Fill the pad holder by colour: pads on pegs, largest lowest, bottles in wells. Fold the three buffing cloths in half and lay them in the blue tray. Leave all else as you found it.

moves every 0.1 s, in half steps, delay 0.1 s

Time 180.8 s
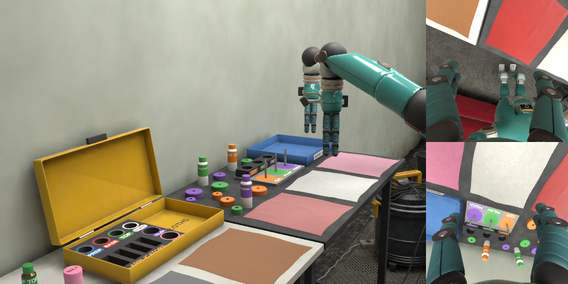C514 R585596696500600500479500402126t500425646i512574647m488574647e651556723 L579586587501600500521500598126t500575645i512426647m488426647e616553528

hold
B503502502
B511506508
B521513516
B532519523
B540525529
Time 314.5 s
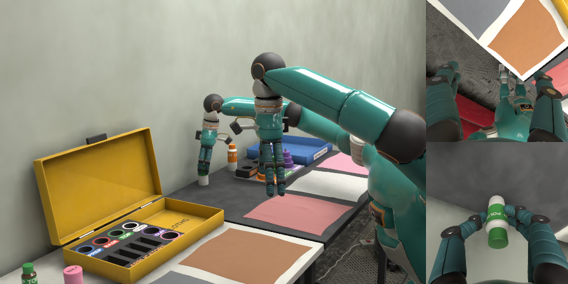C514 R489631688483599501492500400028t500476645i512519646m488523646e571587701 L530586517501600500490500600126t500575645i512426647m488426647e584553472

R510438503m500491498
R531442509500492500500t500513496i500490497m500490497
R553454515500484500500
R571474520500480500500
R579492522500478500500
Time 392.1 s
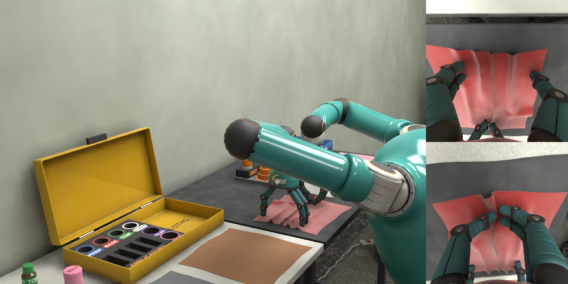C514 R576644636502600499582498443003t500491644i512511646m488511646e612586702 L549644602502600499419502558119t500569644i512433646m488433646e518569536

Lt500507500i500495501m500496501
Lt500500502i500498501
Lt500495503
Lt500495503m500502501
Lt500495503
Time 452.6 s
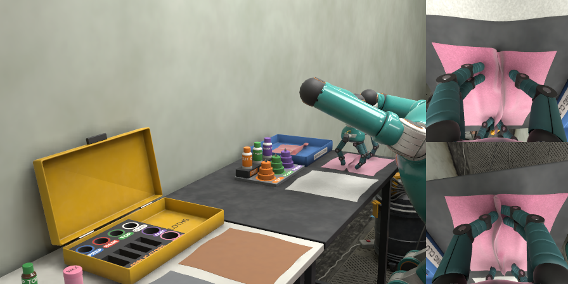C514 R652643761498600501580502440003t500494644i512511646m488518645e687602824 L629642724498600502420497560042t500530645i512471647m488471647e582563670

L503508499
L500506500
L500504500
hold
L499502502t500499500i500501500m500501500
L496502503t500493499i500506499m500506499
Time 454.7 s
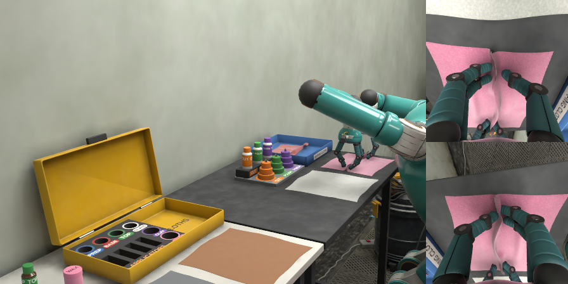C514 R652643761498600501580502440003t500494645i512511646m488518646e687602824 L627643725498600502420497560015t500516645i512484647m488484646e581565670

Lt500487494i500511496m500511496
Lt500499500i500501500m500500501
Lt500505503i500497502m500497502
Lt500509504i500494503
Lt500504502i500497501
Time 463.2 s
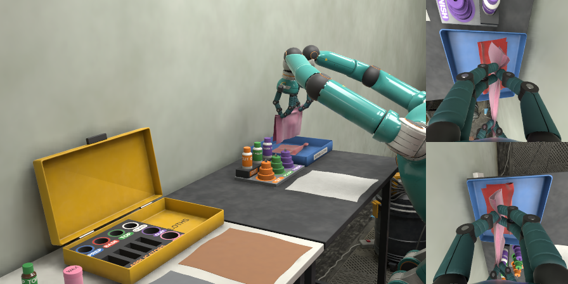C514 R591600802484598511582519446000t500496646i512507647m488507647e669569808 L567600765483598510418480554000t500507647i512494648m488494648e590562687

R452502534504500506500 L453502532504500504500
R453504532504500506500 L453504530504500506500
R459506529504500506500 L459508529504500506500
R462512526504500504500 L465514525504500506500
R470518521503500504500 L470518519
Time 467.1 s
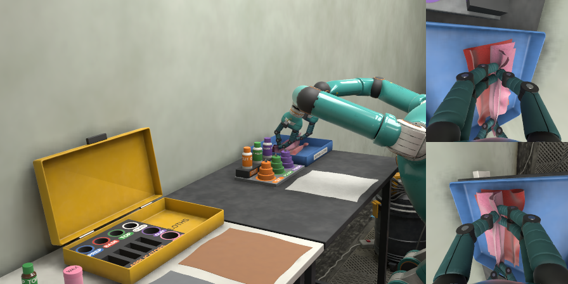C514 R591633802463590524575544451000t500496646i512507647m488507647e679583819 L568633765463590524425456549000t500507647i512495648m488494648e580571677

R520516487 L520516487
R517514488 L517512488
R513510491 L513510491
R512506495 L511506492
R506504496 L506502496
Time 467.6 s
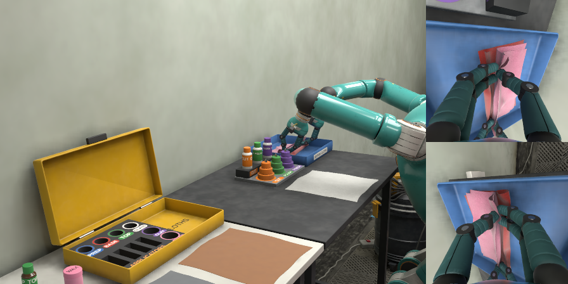C514 R595637799462589525574546451000t500496646i512507647m488507647e682585821 L572637762462589525425455549000t500507647i512495648m488494648e579572675

L503500499
R500500500
hold
hold
L500500500499500502500
hold
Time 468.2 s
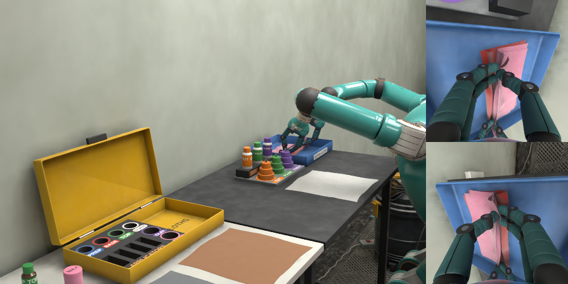C514 R596637799462589525574545451000t500496646i512507647m488507647e683585821 L573637761462589525425455549000t500507647i512495648m488494648e579572675

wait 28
R501500498
R504500497 L504500497
R507500495t500512494i500491496 L507500495i500511495m500512494
R510500494t500505496i500496497m500495497 L510500494t500492495i500505496m500506496
R510500494t500492499i500506499m500506499 L509500496t500505498i500493498m500494498
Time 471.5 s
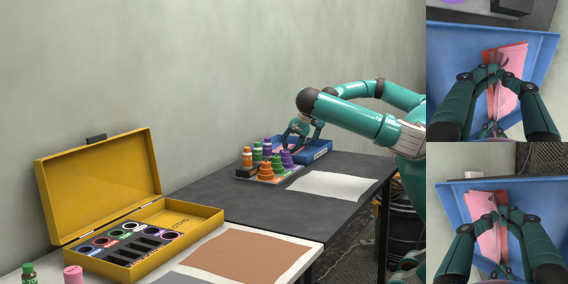C514 R597637798462589525574545451000t500496646i512507647m488507647e683585821 L574637761462589524426455549000t500507647i512495648m488494648e579572675

R509500496t500484500i500513500m500513499 L507500495t500514499i500486499m500486499
R506500496498500499500t500482500i500514501m500514500 L507500495499500497500t500516500i500485500m500485500
R507500495t500488501i500509501 L507500495t500511500m500489500
R510500494499500497500t500495500m500504500e503492499 L508500493499500497500i500495500
R510500494499500497500t500499500m500501500e503492499 L510500494499500497500t500501500
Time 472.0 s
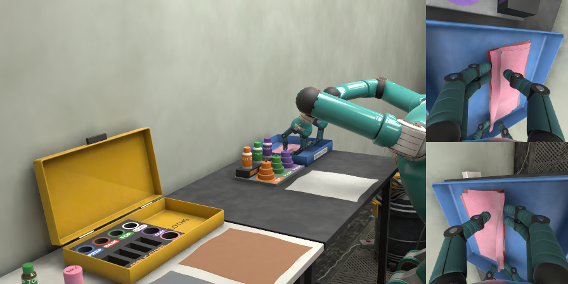C514 R599637797462589525575545451024t500478645i512520647m488520646e684584822 L576637759463590524425456549024t500521646i512480647m488481647e579571674

R508500493497500496500e501492498 L510500494497500496500
R510502494497500496500e502498501 L510502494497500496500e504492502
R509502496497500496500 L510500494497500496500
R509500496497500496500 L509500496497500496500
R507500495497500496500 L507502495496500496500
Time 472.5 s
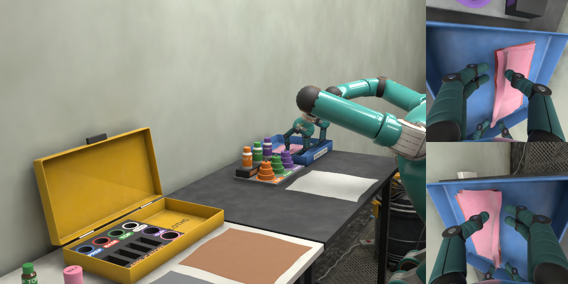C514 R602637795465591523576542450026t500478645i512521647m488521646e685583822 L579637758465591523424458550026t500522645i512479646m488479646e580570674

R505496494497500496500 L506498496497500496500
R504492496498500495500 L506492496497500496500
R504486497498500495500 L504486497498500495500
R503478499497500496500 L501478498498500495500
R503466499496500496500 L504466497496500496500
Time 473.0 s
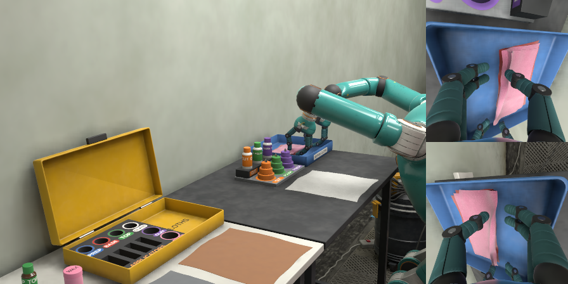C514 R603636794469593521577537449026t500478645i512521647m488521646e685582821 L580636757469593520422463551026t500522645i512479646m488479646e580569673

R504456496495500493500t500496500i500505500m500505500 L504456496496500496500t500504500i500496500m500496500
R508450493495500493500t500488500i500512500m500512500 L507450495495500493500t500512500i500488500m500488500
R509452491494500490500 L509452491494500490500
R512452490494500490500 L512452490494500490500
R513454488494500490500 L513454488494500490500
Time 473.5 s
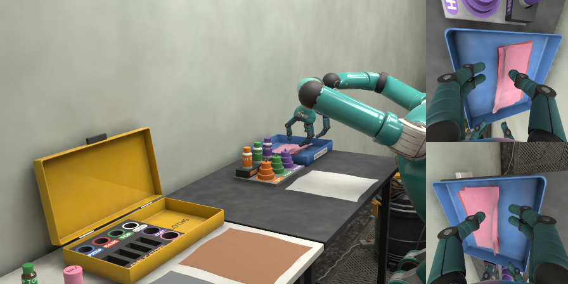C514 R605624792475595517580530447044t500468646i512530647m488530646e684578820 L582624755475595516420470552044t500531646i512470647m488470647e581565673

R513460488494500490500 L513460488494500490500
R510466489496500491500 L512464490494500490500
R508472493496500494500 L508472493495500493500
R507478495496500494500 L507478495496500496500
R504488497 L504488497
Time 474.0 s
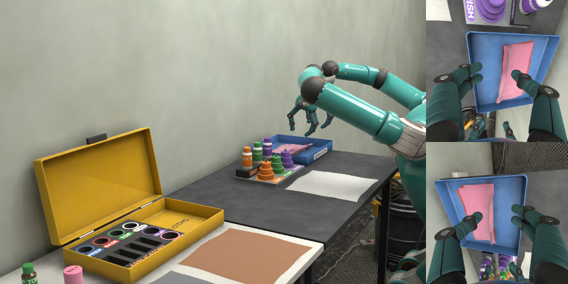C514 R608614790482598512582521446050t500466645i512533647m488533646e682574818 L585614752483598511418480554050t500534646i512467647m488467647e583562672

Re502490496
hold
hold
hold
R503500486t500492500i500509500m500509500 L505500485t500509500i500492500m500492500e499492484
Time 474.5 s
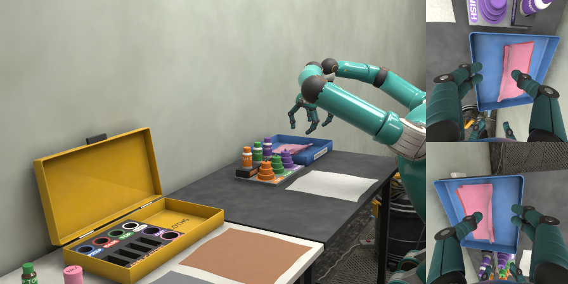C514 R609613789484598511582519446050t500466645i512533647m488533646e682572817 L586612752484598510418481554050t500534646i512467647m488467647e583562672

R509500469499500497500t500483500i500517500m500517500 L509500469499500497500t500517500i500483500m500483500e496490471
R514498449497500496500t500484500i500517500m500517500 L513498451498500495500t500516500i500484500m500483500
R515498438496500494500 L515498438496500494500i500489500m500489500
R519498427495500493500 L519498427495500493500
R522498420495500493500 L522498421495500493500
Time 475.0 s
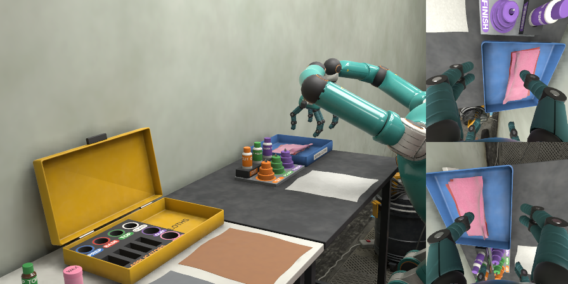C514 R612612779487599509582516446083t500450646i512549647m488549647e680570815 L589612742486599509417484554083t500551646i512451647m488450647e582560664

R523498418495500493500 L523498418493500492500
R522498417493500492500 L522496417494500490500
R518500415493500492500 L517500417496500491500
R512502414495500493500 L512504414495500493500
R505506413496500494500 L505506413494500495500e505508422
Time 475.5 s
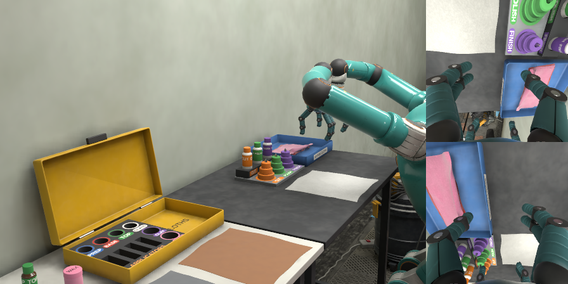C514 R618612757493600504583508445086t500448646i512551647m488551646e671568808 L595612720494600505417492555085t500552646i512449647m488449647e580561645

R498510414496500494500 L497510416496500496500e509512420
R491514415496500494500 L493512416496500494500e512520419
R488514416 L488514416496500494500e514526418
R488514416497500496500 L487514415496500496500e521526419
R488514416496500496500 L487514415
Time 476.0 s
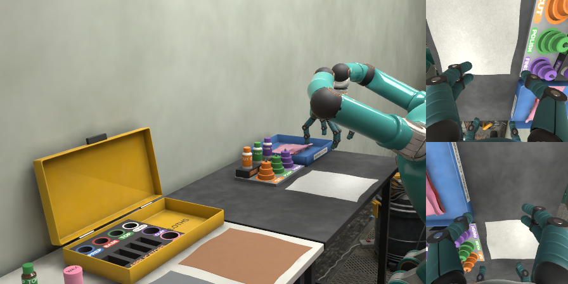C514 R617615734498600502583502445086t500448646i512551647m488551646e658566795 L594614697498600502416498555085t500552646i512449647m488449647e583566623

R488516416 L488516416496500496500
R488516416496500498500 L488516418496500496500
R488520420496498496500e467500436 L488518420496500496500
R488522429496500496500e471506443 L489522428496500496500
R489532441e475512452 L490534439
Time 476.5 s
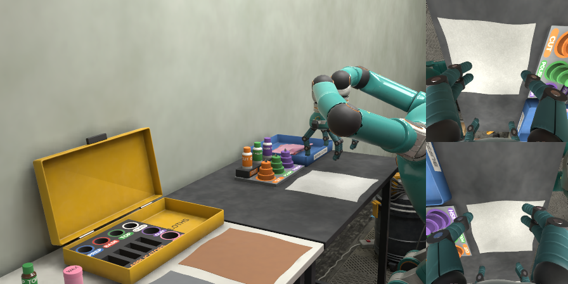C514 R614619711502600499584498445086t500448646i512551647m488551646e647566778 L591619674502600499416502555085t500552646i512449647m488449647e592574602

R492542453498500499500e478522464 L491542455
R494544468e483522476 L493544470
R496544482 L494544481
R496540489 L496540489
R496534494 L496534494
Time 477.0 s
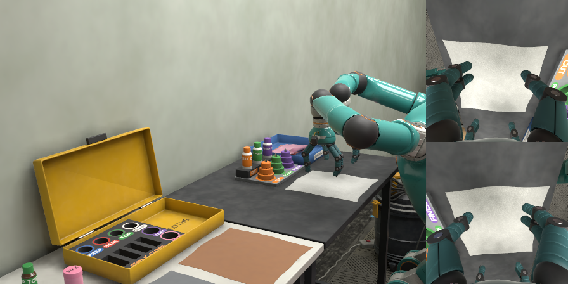C514 R612630700504600498583496445086t500448646i512551647m488551646e642571768 L589629663503600498416504555085t500552646i512449647m488449647e600580591

R498528495 L498526495
R499520497 L499520497
R500510500
hold
R500500500 L500500500
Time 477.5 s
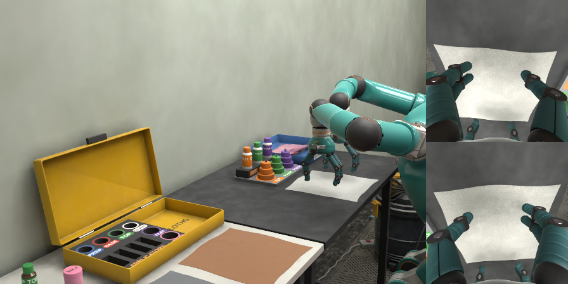C514 R612636699504600498583496445086t500448646i512551647m488551646e640575768 L589636662503600498416504555085t500552646i512449647m488449647e601580590

hold
hold
R504508502 L504508502
R505516503 L505516503
R507518504 L508518502
R507518504 L508518502
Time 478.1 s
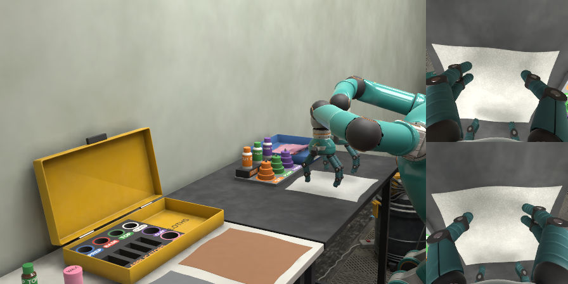C514 R612638699503600498583496445086t500448646i512551647m488551646e640575768 L590637662503600498416504555085t500552646i512449647m488449647e601581590

R505516503 L505516503
R502514501 L502514501
R500512500 L500512500
R500510500 L500510500
R500508500 L500508500
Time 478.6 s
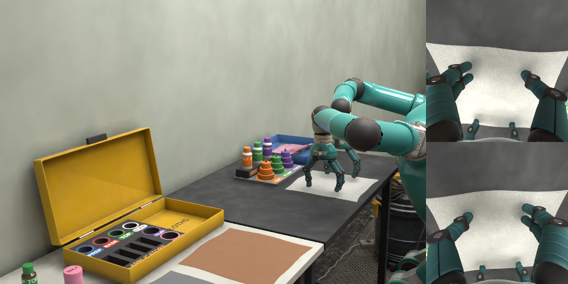C514 R613642699503600498583496445086t500448646i512551647m488551646e640577769 L591642662503600498416504555085t500552646i512449647m488449647e601581590

R500506500 L500506500
R500504500 L500504500
hold
hold
hold
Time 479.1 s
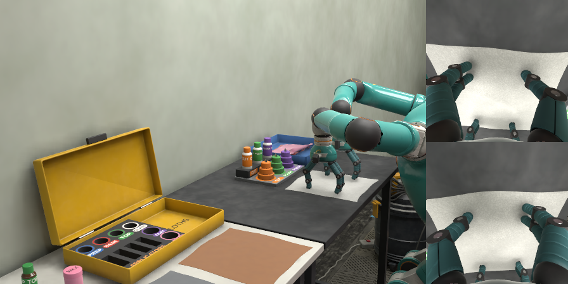C514 R613643699503600498583496445086t500448645i512551647m488551646e640578769 L591643662503600498416504555085t500552646i512449647m488449647e601581590

Rt500499500 L500502500
L498504499
R500504500 L498504499
Rt500501500m500499500 L500502500t500497500
R501504498t500506500i500497500m500496500 L501502498t500498500i500502500m500502500
R503502499t500504500 L504502497t500497500i500504500m500504500
R504502497t500506500i500496500m500496500 Lt500495500i500502500m500502500
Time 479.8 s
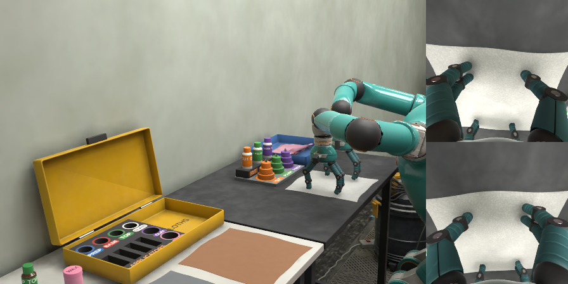C514 R613643699503600498583497445085t500448645i512551647m488550646e640578769 L591643662503600498416504555085t500551645i512449647m488449647e601581590

R504502496t500516500i500490500m500490500 L504502496t500486500i500507500m500507500
R506502496t500505500i500497500m500498500 L504502496t500498500i500501500m500501500
R506502496t500505500i500496500m500496500 L506502496t500491500i500508500m500508500
R506504496t500513499i500491499m500490499 L506502496t500501500i500503500m500502500
R506504496t500503500i500498500m500498500 L506502496t500497500i500504500m500504500
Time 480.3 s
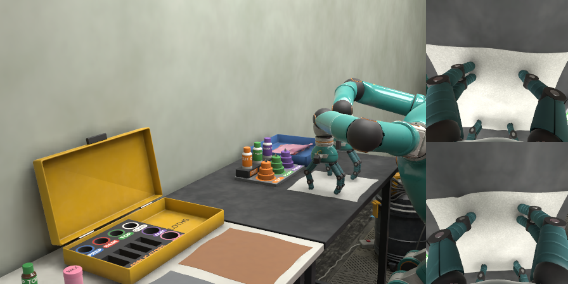C514 R614643699503600498583497445073t500454645i512543647m488543646e640577769 L592643662503600498416503555075t500547645i512455647m488455647e602581589

R506502496t500503500i500498500m500498500 Lt500496500
R506502496t500501500i500499500m500500501 L504502497i500503500m500504500
R504502496t500506500i500496500m500496500 L504502496t500495500m500503500
R504502496t500504500i500498500m500498500 L506502496t500495500i500504500m500504500
R506502496t500506500 L506502496t500495500
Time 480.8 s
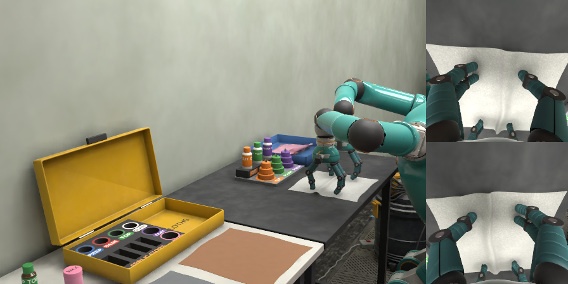C514 R615643698503600498583497445065t500456645i512538647m488538647e640577769 L593643661503600498416503555069t500546645i512460647m488460647e603581588

R506502496i500497500m500497500 L504502496t500495500i500504500m500504500
R506502496t500514499i500490499m500490499 L504502496499500497500t500495500i500503500
R506504496t500505500i500496500m500497500 Lt500491500i500504500m500504500
R504504496t500505500i500499500 L504502497t500493500i500504499m500504499e496514498
R504502496t500505500i500497500m500497500 L504502496t500484498i500511498m500511498e495528497
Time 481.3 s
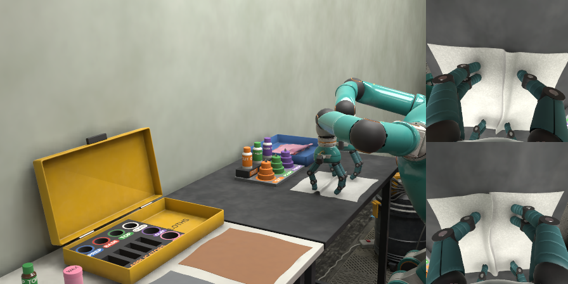C514 R616643698503600498583497445051t500462645i512531646m488531646e640577768 L594643660503600498416504555062t500544645i512464647m488465647e603581588

R504502496t500513498i500491498m500491498 L504502496t500497500i500502500m500502500e495532497
R507504495t500505500i500499500m500499500 L504502496t500489499i500509499m500509499e496528500
Rt500505501i500501501m500501501 L506502496t500497501i500500501m500500501e497520501
R506502496t500504500i500498500m500498500 L504500497t500496501e499508502
Rt500510498i500492499m500492499 L504500497499500497500t500497500i500501500m500501500e499502502
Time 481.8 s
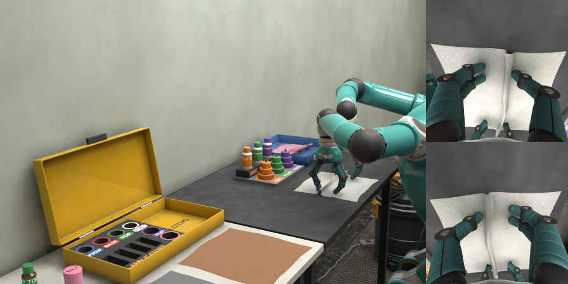C514 R617643697503600498583497445045t500467645i512528646m488528646e639577768 L595643660503600498416504555043t500534645i512473646m488474646e603588587

R504504497t500503500i500498500m500499500 Lt500488497i500509498m500509498e499500502
Ri500504501m500504501 Lt500496500i500499500m500499500
hold
Lm500494501
hold
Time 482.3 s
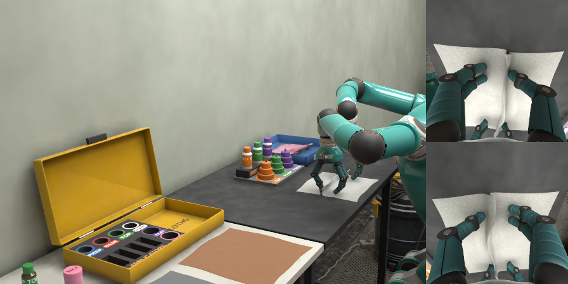C514 R618643697503600498583497445040t500471645i512528647m488528647e639577768 L595643659505600497417505555037t500528645i512474646m488474646e603589587

hold
R500504500504500506500t500498501 Lt500503501
R501504498506500510500 Lt500504501
R500502500505500507500
Rt500499500
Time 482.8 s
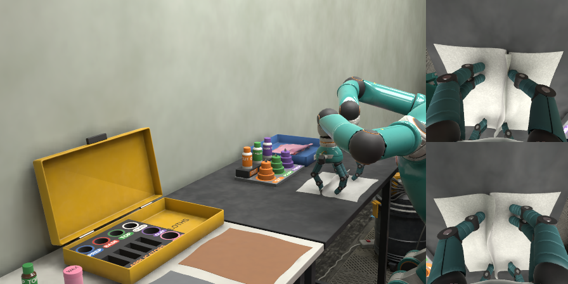C514 R618643696499600500583501445042t500470646i512529646m488529647e640575767 L595643659504600498417505555040t500529645i512471646m488471646e603589587

Rt500501500 Lt500504500
hold
Rm500499500 Lt500501500
R497504501t500506498i500496499m500496499 L496502503499500502500t500494499i500503499m500503499
R495504502t500513496i500490498m500490498 L494502504t500497500i500503500m500504500
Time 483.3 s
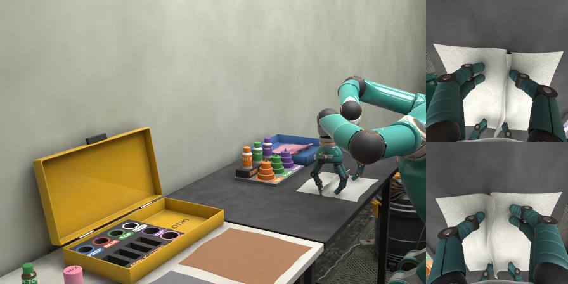C514 R618643696498600501583502445042t500470646i512529647m488529647e640575767 L595643659504600498417505555042t500530645i512471646m488471646e603589587

R494504504t500521493i500483496m500483496 L494502504501500503500t500495499i500504499m500504499
R494502504t500524491i500479494m500480494 L495502502t500488497i500510498m500510498
Rt500518493i500483495m500484495 L496502503502500501500t500499500i500501500m500501500
R496500503t500487506i500507504m500508504 L496500503501500503500t500493499i500505500m500505500
R496500504t500480509i500513506 L496498503501500503500t500502502i500500502m500500502
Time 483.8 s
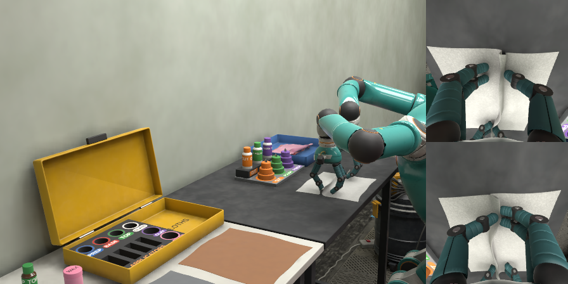C514 R617644697498600501583502445000t500496637i512509641m488509641e640575767 L594644660503600498416503555024t500520643i512479645m488479645e602588587

Rt500483508i500510505m500511505 L496500503t500494499i500505499m500505499
R497500501t500495502i500505502 L496500503502500501500t500484494i500513496m500513496
R497502501t500501500i500502501m500502501 L496500503t500482493i500515495m500515495
R497502501t500508497i500496499m500495499 L496500503501500503500t500502502i500499501m500499501
R496502503t500515495i500490497m500490497 L496500503501500503500t500499502i500502501m500502501
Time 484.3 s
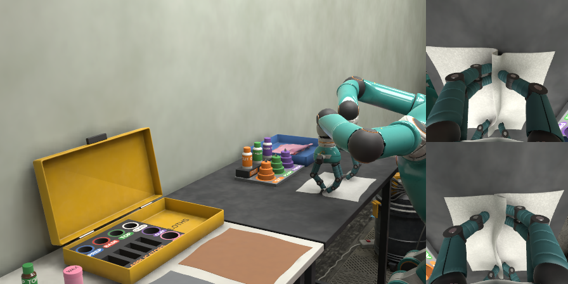C514 R616643698498600501583502445023t500478646i512518646m488518646e640575767 L593643661501600499416501555001t500507640i512489643m488489643e602588587

R495502502t500522490i500483493m500483493 L497500501t500492497i500507498m500507498
R495500502t500518492i500485494m500485494 L497500501502500501500t500486494i500512496m500512496
R496500503t500493504i500504503m500504503 L496500503m500509497
Rt500497503i500502502m500502502 Lt500495498i500505499m500505499
R499500502t500503500i500496500m500496500 Lt500498500i500503500m500503500
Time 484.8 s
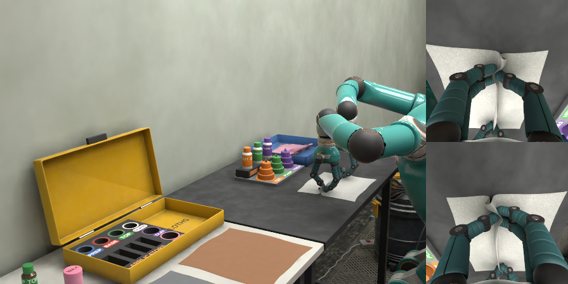C514 R615643698498600501583502445000t500494640i512508643m488508643e640576767 L592643662499600500416499555000t500505641i512492643m488492643e602588587

Rt500494503i500504502m500504502 Lt500500502i500501501m500500501
Lt500502502i500500501m500499501
Rt500492503i500506502m500506502 Li500499501
Rt500497501i500504501m500504501 Lt500502501m500499501
Ri500504501m500504501 Lt500503501i500499501
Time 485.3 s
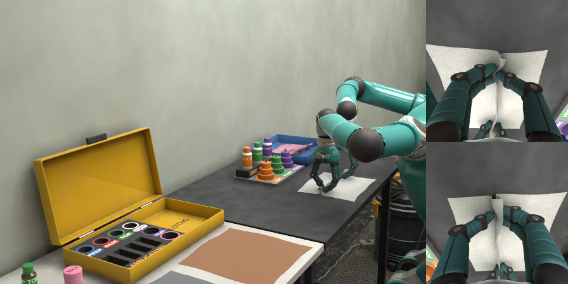C514 R615643699498600501583503445008t500486645i512511646m488511646e640576768 L592644662499600500416499555000t500507643i512491645m488492645e602588588

Li500499501m500498501
R500502500i500504501 Lt500502501
Rm500503501 Lt500506502i500496501m500495501
R500500500 L498498499m500496501e503492499
R500494500499500497500m500503501 L500494500t500504501
R497492501497500496500t500492500i500511501m500512501 L500492500t500507500i500493500m500493500
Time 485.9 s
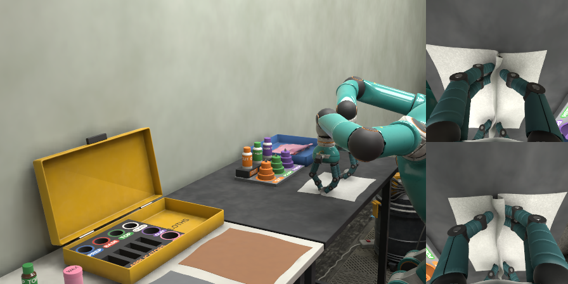C514 R615643699498600501583502445012t500485645i512515646m488514647e640576768 L592643662500600500416499555010t500514646i512488647m488487647e602587587

R497494501t500484500i500517500m500517500 L500492500498500499500t500514500i500485500m500486500
R500496500499500497500t500477500i500521500m500521500 Lt500521500i500478500m500479500
R501496498499500497500t500483500m500515499 L500498500499500497500t500519500i500480500m500481500
L501500498499500497500e501492503
R502500501498500499500 L501500498499500497500e500490504
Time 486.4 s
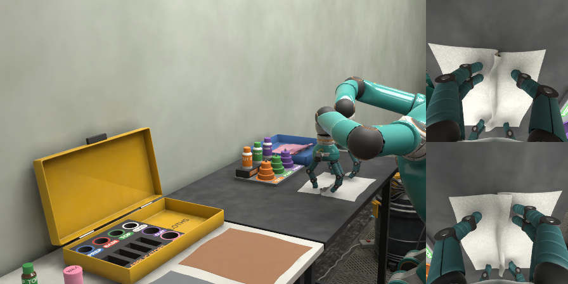C514 R614642698501600500583499445056t500463646i512536647m488536647e640576768 L592642662501600499416501555053t500536646i512465647m488466647e602586588

R502500501497500496500 L503500499497500496500e498490504
hold
hold
R501500498498500499500 L500500500498500499500
hold
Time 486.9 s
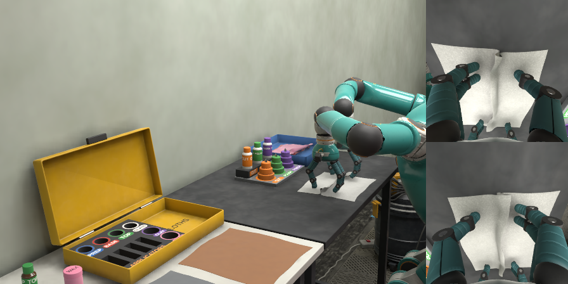C514 R615642698503600499583497445060t500461646i512538647m488538646e640577769 L592642661503600498416503555060t500539646i512462647m488462647e602584589

R500500500499500497500 L500500500499500497500
hold
R503500499 L501500498
hold
R500502500
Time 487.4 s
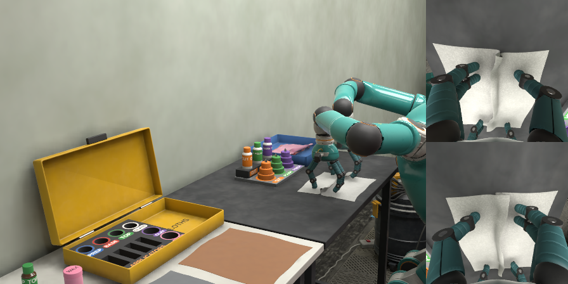C514 R615642698504600498583495445060t500461646i512538647m488538646e640577769 L592642661504600497417505555060t500539646i512462647m488462647e601584589

R500504500 L500504500
R500506500 L500506500
R500506500 L500506500
R500506500 L500506500
R500506500t500498500i500502500m500502500 L500506500t500502500i500498500m500498500
